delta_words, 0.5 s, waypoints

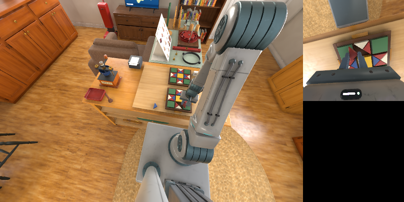R 252 680 352, -1 100 -1, -95 0 31, 26. Base. Camera 757, 0 88 48, 100 0 0

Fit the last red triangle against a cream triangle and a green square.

R left 19 down 7 away 4 ccw 8 close 6 B500500500
